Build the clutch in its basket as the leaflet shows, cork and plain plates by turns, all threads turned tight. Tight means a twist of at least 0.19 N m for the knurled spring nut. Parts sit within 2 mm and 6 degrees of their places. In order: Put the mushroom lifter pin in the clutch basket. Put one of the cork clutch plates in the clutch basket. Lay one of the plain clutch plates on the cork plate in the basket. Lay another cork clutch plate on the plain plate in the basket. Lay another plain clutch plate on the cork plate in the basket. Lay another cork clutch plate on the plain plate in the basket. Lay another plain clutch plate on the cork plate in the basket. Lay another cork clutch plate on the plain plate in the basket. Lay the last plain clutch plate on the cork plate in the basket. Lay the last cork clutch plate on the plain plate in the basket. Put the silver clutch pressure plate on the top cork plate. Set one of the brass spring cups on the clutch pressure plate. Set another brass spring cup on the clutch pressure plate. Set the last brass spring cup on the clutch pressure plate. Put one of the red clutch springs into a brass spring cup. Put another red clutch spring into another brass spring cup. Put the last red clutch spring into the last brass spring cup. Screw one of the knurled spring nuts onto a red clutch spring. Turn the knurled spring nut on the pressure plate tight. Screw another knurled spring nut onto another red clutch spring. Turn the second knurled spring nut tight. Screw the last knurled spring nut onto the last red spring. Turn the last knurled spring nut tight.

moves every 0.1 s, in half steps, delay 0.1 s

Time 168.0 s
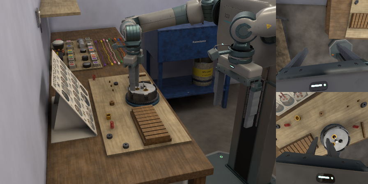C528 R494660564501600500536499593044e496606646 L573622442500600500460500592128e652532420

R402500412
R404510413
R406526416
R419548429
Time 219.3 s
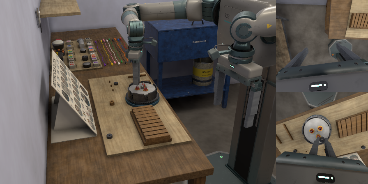C528 R501659581500600499484499401023e500593666 L573621443500600500460500592128e652532420

R502510522
R502508509
R503502503
hold
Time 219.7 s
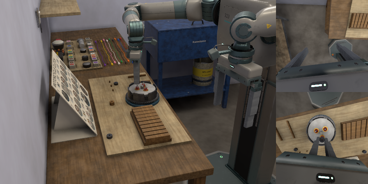C528 R501661584500600500489500401023e501593668 L573622442500600500460500592128e652532420

hold
hold
hold
hold
R500500500
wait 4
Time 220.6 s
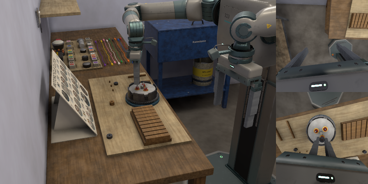C528 R501661583500600500489500401023e501593668 L573622443500600500460500592128e652532420

R501500502
R501504502
R501508502
R501510502
R501510502
R501510502
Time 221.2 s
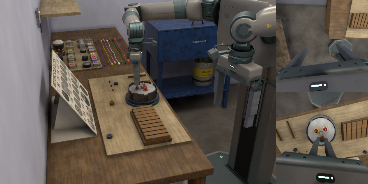C528 R501663584500600500489500401023e501594668 L573622443500600500460500592128e652532420

R501510502
R503510500
R503508500
hold
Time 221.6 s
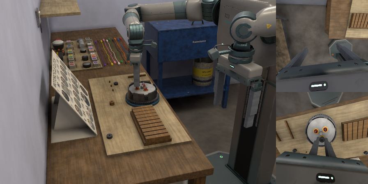C528 R501664583500600500489500401023e501595668 L573622443500600500460500592128e652532420

hold
hold
R503504500500542500500
R503504500499586498500
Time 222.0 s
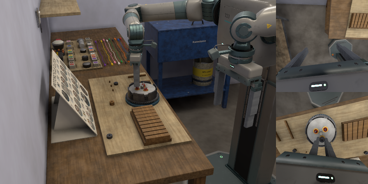C528 R501664584500600500485500401023e501595668 L573622443500600500460500592128e652532420

R503504500499622498500e502510499
R503504500499634498500
R503504500500636500500
R502504499500638500500
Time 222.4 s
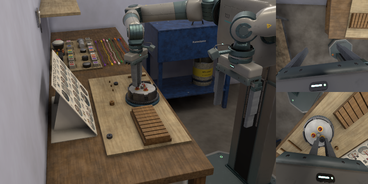C528 R501664584500600500425500434023e501597669 L573621443500600500460500592128e652532420

R502504499500638500500
R502504499500638500500e500510497
R502504499500638500500
R500504497500638500500
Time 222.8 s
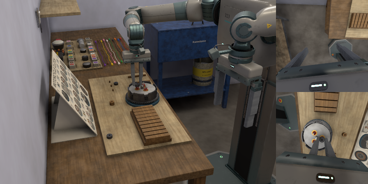C528 R502664584500600500400500504023e501598668 L573621443500600500460500592128e652532420

R499504498498638501500
R499504498498638501500
R499504498498640501500
R497504500498640501500e503512500
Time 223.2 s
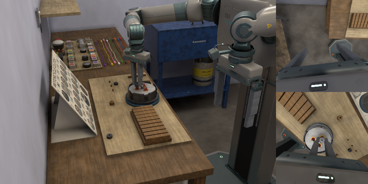C528 R502664584501600500431500573023e502601668 L573621443500600500460500592128e652532420

R497504500498640501500
R497504500498638501500
R497504500500638500500
R496504501500638500500
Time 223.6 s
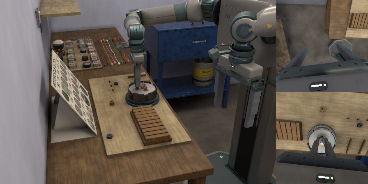C528 R502664583501600500502500600023e502603668 L573622442500600500460500592128e652532420

R496504501500638500500
R497504503501638502500e502514496
R497504503501638502500
R497504503501632502500
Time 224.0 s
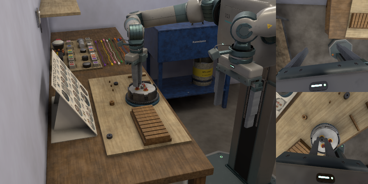C528 R502664583501600499571500570023e503605668 L573622442500600500460500592128e652532420

R497504503501596502500
R498504504501554502500
R498504504
hold
